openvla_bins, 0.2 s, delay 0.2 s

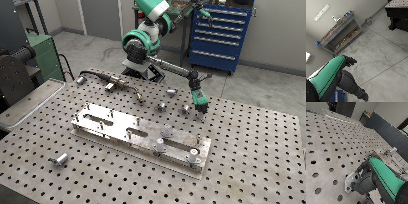R 293 49 1280, 14 74 66, 28 61 -74, 17, tips 15 23 125, 15 67 126, 6 43 73, -10 40 65, -21 39 59. L 437 -661 1858, 0 77 64, -92 -25 30, 96, tips 15 12 123, 21 -106 124, 4 -106 125, -13 -107 122, -28 -104 102. Base. Camera 916, 0 -77 -64

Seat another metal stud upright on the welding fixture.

128 122 123 128 128 128 6 128 129 128 128 128 128 128 128 127 128 128 127 128 128 127 128 128 128 128 128 128 255 128 128 128 128 128 128 128 128 128 128 128 128 128 128 128 128 128 128
